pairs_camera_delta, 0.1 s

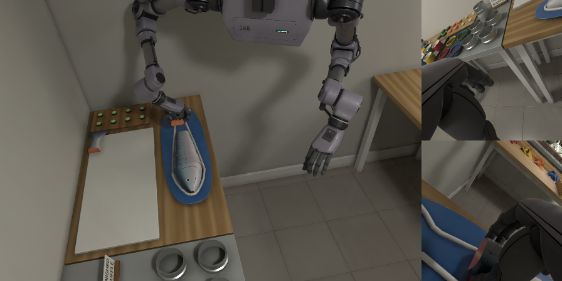R -144 -92 1481, 8 73 68, 98 -18 7, 47, tips 15 12 124, 23 73 126, 5 75 125, -12 42 56, -28 40 51. L 373 67 1178, 8 73 68, 72 -51 47, 96, tips 15 12 123, 26 -105 124, 5 -106 125, -16 -106 122, -40 -102 103. Base. Camera 1027, -8 -73 -68

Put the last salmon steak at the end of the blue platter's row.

R: position x=+4 y=-4 z=+4 rotation rx=+0.0 ry=+0.1 rz=-0.1 grip=-15 thumb thumb_x=+1 thumb_y=+14 thumb_z=-1 index index_x=-1 index_y=-7 index_z=-1 middle middle_x=+0 middle_y=-8 middle_z=-2 ring ring_x=+0 ring_y=-1 ring_z=+1 little little_x=+0 little_y=+0 little_z=+1 | L: position x=+0 y=+0 z=+0 | base forward=+0 left=+0 turn_left=+0.0
